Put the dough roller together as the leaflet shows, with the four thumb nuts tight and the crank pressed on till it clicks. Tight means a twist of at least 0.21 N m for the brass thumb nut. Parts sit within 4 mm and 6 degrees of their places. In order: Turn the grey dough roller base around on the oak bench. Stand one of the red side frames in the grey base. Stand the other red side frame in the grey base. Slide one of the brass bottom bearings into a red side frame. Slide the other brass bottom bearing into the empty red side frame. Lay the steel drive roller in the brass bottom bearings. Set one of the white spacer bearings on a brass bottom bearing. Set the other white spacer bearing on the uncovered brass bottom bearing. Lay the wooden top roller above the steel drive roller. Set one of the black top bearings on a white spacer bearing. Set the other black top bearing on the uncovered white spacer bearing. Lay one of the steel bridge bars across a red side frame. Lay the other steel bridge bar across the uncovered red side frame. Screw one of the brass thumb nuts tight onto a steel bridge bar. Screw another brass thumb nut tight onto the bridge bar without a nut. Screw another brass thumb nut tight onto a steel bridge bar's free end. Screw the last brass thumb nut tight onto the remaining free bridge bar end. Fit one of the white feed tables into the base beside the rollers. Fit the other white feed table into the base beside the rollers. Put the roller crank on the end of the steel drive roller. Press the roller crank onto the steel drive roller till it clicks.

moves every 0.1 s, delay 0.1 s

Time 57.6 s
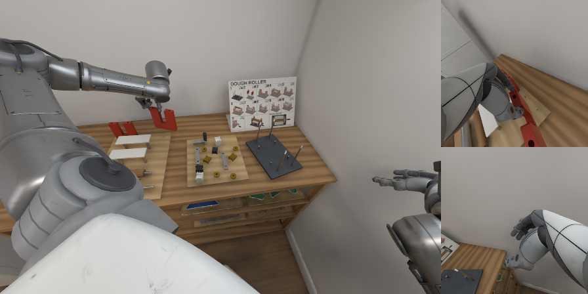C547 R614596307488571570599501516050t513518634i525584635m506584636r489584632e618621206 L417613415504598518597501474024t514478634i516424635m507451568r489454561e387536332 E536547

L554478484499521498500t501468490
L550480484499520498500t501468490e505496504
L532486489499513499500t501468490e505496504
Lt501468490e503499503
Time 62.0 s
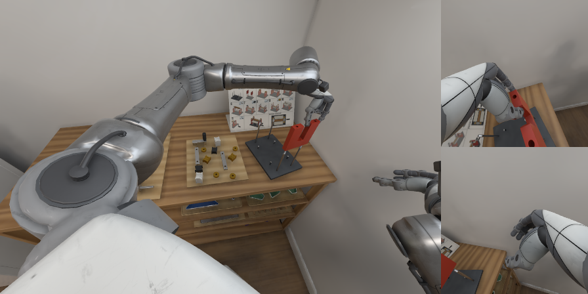C547 R613597306488570570599501516050t513518634i525584635m506584636r489584632e617621206 L587598369503598481407496463024t514479634i516424635m507451568r489454561e472554361 E536547

Lt498467490
L499497499500500501500t498467490
L499497499t498467490
L498498499t498467490
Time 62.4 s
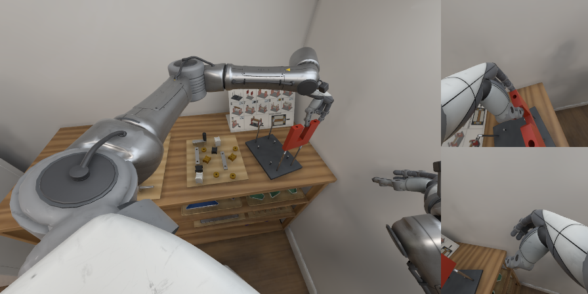C547 R613597306488570570599501516050t513518634i525584635m506584636r489584632e617621206 L587598369503598481407496463024t514479634i516424635m507451568r489454561e472554361 E536547

L498499500t498467490
L498499500499500501500t498467490
L498500500t498467490
L498501500499500500500t497467490
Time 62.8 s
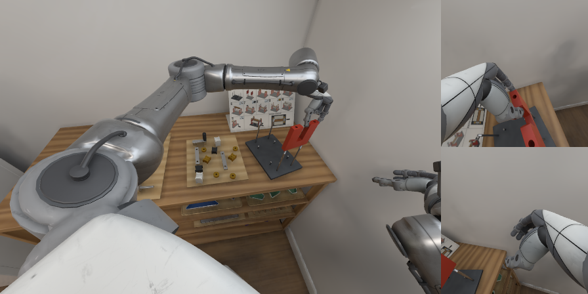C547 R613597306488570570599501516050t513518634i525584635m506584636r489584632e617621206 L586599370502598481407495463024t514479634i516424635m507451568r489454561e472554361 E536547

L498502499t497467490
L498502499t497467490
L498502499t497467490
L499502499t497467490
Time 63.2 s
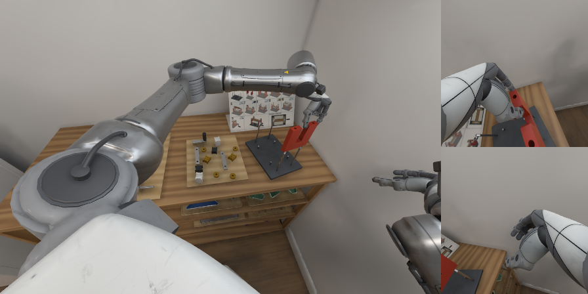C547 R613597306488570570599501516050t513518634i525584635m506584636r489584632e617621206 L586601370503598480407495463024t514479634i516425635m507451568r489454561e472555361 E536547

L499502499t497467490
L499502499t497467490
L499500499t497467489
L499499499t497467489
